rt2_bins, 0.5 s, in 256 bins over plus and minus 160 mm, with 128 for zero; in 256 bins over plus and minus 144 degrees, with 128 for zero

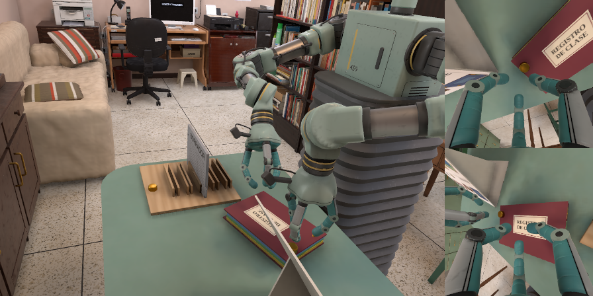R 502 193 123, 17 65 -74, -18 -72 -67, 31, tips 0 -23 146, 20 12 147, -20 12 147. L 486 358 110, 0 -1 -100, 9 -100 1, 40, tips 0 28 146, 24 -14 147, -25 -14 146. Base. Camera 850 802 567, -31 -83 -46, -95 32 7

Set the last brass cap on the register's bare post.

0 128 128 129 128 128 128 200 128 128 128 128 128 128 128 128 128 126 142 143 128 128 146 182 128 128 128 128 128 128 128 128 128 128 128 128
